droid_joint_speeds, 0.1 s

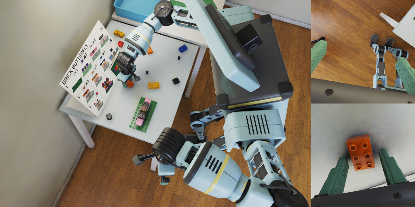R joints 101 35 -103 84 -99 69 -96, 535 -214 761, -1 0 -100, 54 84 -1, 49. L joints 15 127 28 111 130 -90 34, 385 355 1176, 0 0 -100, 0 -100 0, 110. Torso joints 427. Base. Camera 458 553 2023, -6 -45 -89, -100 2 5

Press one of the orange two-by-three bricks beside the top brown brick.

[0.00, -0.02, -0.02, 0.00, -0.03, 0.01, 0.05, 0.84, 0.00, -0.01, 0.00, 0.00, 0.00, 0.00, 0.00, 0.00, 0.000, 0.000, 0.000, 0.00]
